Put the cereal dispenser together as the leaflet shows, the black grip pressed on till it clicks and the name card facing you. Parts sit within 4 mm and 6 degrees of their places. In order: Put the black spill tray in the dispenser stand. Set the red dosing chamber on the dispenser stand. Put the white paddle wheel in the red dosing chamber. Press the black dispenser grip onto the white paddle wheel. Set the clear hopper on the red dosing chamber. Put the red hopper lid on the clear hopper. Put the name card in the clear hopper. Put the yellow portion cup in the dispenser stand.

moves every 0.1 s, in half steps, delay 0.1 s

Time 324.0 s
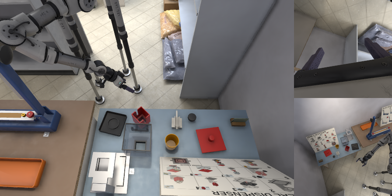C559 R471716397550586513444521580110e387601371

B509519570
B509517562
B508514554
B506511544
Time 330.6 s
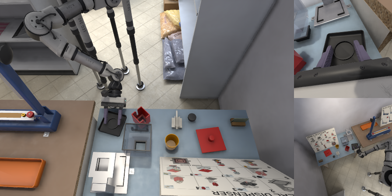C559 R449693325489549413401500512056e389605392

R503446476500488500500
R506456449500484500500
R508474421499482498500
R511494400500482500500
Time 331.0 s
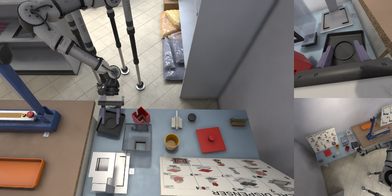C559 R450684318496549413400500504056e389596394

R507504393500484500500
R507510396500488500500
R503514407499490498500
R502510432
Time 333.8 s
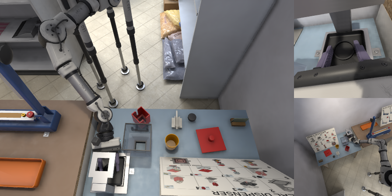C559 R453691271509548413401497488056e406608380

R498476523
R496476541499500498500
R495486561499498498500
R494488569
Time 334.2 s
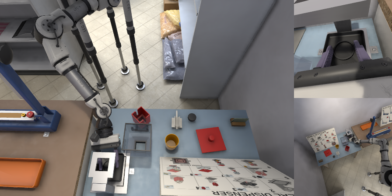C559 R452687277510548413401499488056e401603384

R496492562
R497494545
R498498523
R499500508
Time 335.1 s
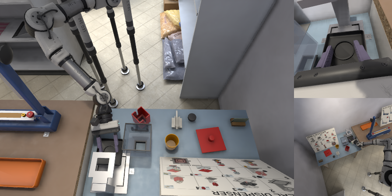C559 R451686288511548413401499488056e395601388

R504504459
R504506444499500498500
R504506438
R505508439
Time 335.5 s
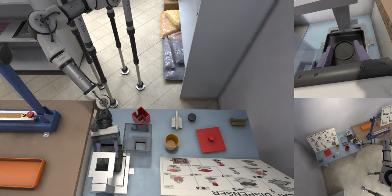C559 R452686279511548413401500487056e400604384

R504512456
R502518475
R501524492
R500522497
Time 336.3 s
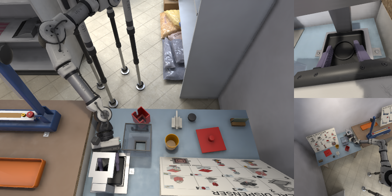C559 R453691271510547412401498487056e405610381

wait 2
R500496500
R501482504
R499476520
R496478541499500498500
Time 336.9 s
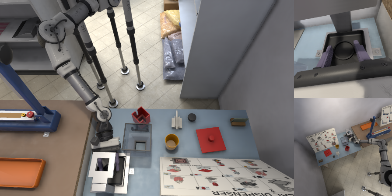C559 R453689272511548413401500487056e404606382

R495486561
R495490571497500500500
R494492563497500500500
R495494546
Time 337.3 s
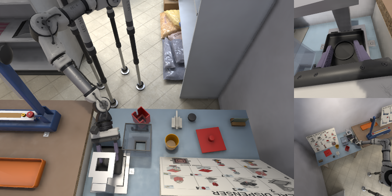C559 R452686284511547412401500488056e395603387

R497498524
hold
R500500500
hold
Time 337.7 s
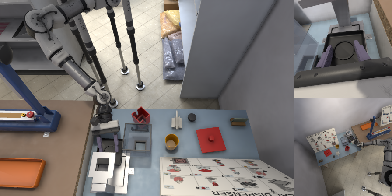C559 R452686289511547412401501487056e394603389

hold
R501500492
R503502479
R504504459
R504506444
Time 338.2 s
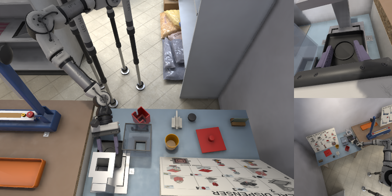C559 R452686284511547412401501487056e396604387

R504506435502500499500
R504506438
R503512455
R500520476
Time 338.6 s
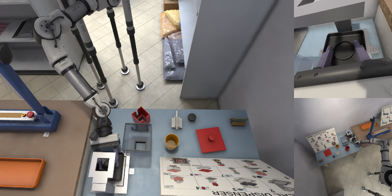C559 R453688272512547413401501487056e403607382

R501524492
R500522497
R500514500
hold
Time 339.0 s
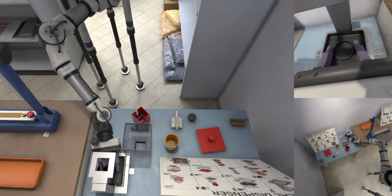C559 R453692271512547412401501487056e404611381

hold
hold
Re479538513
Re467560523
R496500498e464570532
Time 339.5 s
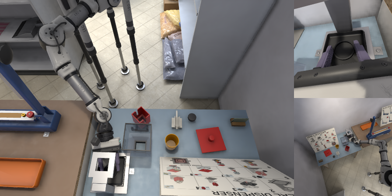C559 R453692271512547413401501487056e400617384

Re471570531
R496500498e478568527
Re484570527
R496500498e489574530
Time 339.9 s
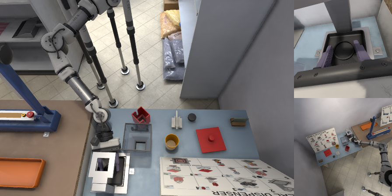C559 R453692271512548413401501486056e396630389

R494500500e495578531
R493500498499502498511e500566527
Re500538516
hold
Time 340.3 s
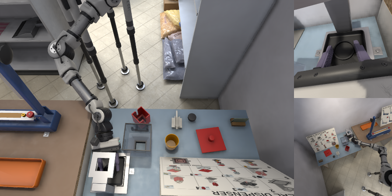C559 R453692271513547413401501487063e396643394

hold
hold
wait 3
R494500502
R492494512
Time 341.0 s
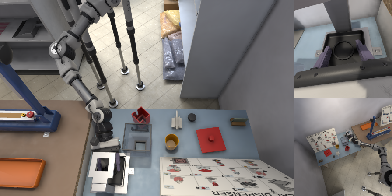C559 R454692271513547413401502487066e396643394

R491484529501500502500
R488470550501498502500
R497456569501494502500
R503450582501488502500
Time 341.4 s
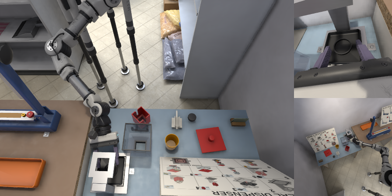C559 R452687280514548413401501485067e388640400

R510444590503484503500
R514444594504480502500
R519444598505478503500e447436549
R522446598505476503500e454426545
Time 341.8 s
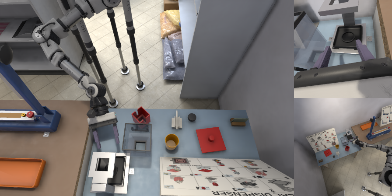C559 R454676299523550417404500473067e377629410

R527448598505474503500e462418541
R533454599508472503500e468414539
R543464598510470505500
R559478595510466505500
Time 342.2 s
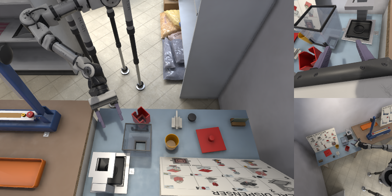C559 R460667319536555425410499456067e370613417

R566492588508464503500
R566498575508466503500
R554502559508472503500
R537502539505480503500
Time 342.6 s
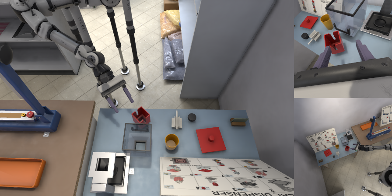C559 R472666335550560438422500437067e371600416

R521502521504488502500
hold
R503500503500498500500
hold
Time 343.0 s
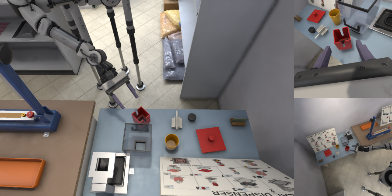C559 R475666337553562441425500433067e372596415

hold
R506510495500500500519
R514524488
R526542478
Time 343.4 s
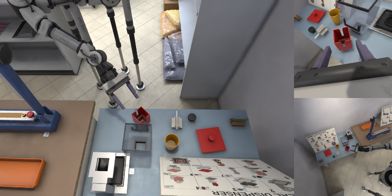C559 R476668336553561441426500433067e373599414

R533552471
R538558464
R536554463
R534548463e528554462
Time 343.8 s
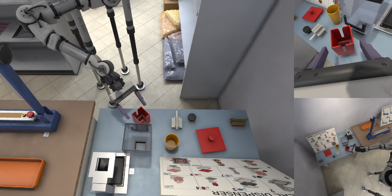C559 R483679329553561441426500433086e378611404

R530542468e528548468
R523532475e520534477
R515520484e514520485
R506510492e508514493
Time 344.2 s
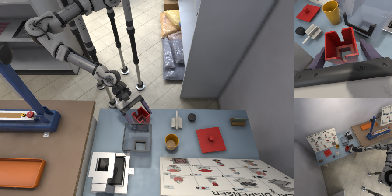C559 R488686324553561441426500433086e383619399

Re503502497
hold
hold
R501500502
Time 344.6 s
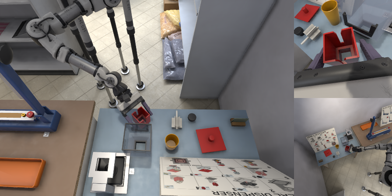C559 R488686324553561441426499433086e383619399

R501500502502500499460
R500500500502500499460
R499500498501500502460
hold
R501500502500500500460
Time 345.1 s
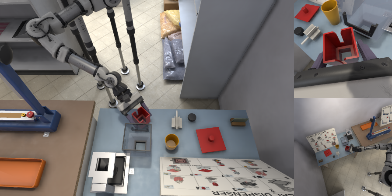C559 R488686324553562442426500433059e383618398

R501500502500500500460
R500500500500500500490
R502500499500500500490
R500494500500502500490
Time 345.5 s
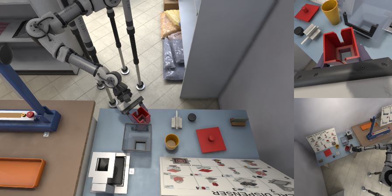C559 R488686324553562441426500433058e383618398

R500482500
R499460498500506500500e497484503
R497436497500514500500
R495414497500522500500
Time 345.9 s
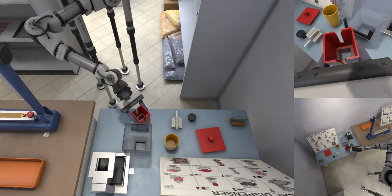C559 R488679323550562439423500437058e383615399

R490398495500528500500
R489390491500532500500
R489390488500532500500
R487394479500532500500
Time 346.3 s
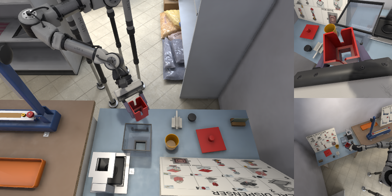C559 R486657322536562430411499454058e384604398

R482396468500530500500
R478412450500528500500
R473438433500526500500
R470466414500526500500
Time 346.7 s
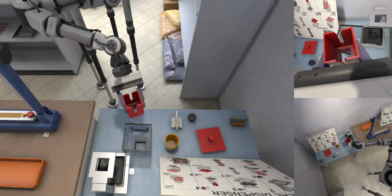C559 R482640313521562424404499473058e389593395

R467488401500526500500
R469504394500526500500
R470514393500526500500
R471520397500524503500
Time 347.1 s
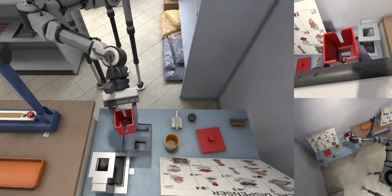C559 R476639292507562422400499491058e397594388

R475522408500522503500
R479520428500518500500
R486514451500512500500
R492508473498506501500
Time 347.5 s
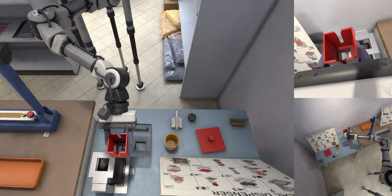C559 R471642277496562422400499504058e405598381

hold
R500502497
hold
hold
R489500496
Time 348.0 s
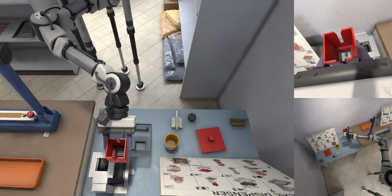C559 R471642275495562421400498505058e406599381

R476500491
R454500484499500498500
R439502479
R431502476
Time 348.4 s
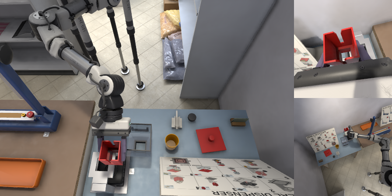C559 R463643272496561421400499505058e403600383

R438504477498500501500
R454514484
R475526493
R490532498e497514500
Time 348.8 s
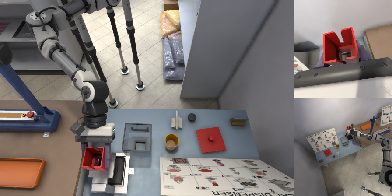C559 R454646269495561421400498505058e399602385

R497532500e498508501
R500530500
R500530500
R500526500
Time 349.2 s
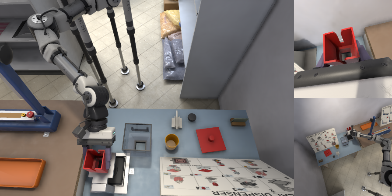C559 R453652269495561421400498505058e399605385

R500520500
R500512500
hold
hold
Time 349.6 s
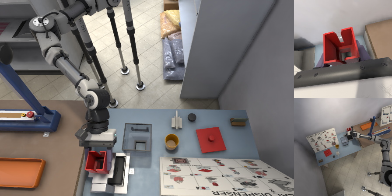C559 R453655269495561421400498505058e399606384

R500502500500500500528
hold
hold
hold
hold
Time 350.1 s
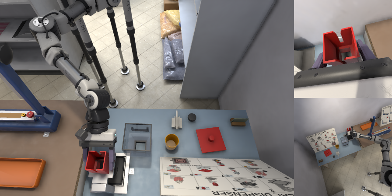C559 R453655269495561421400498505085e399606384

hold
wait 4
R500496506
R500488516
R501474531
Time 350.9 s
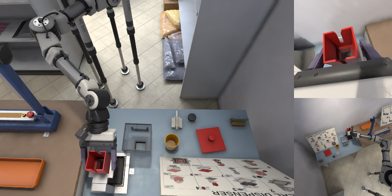C559 R453654269495561421400498505086e398606385

R504458550
R507452563
R511454567
R525470568
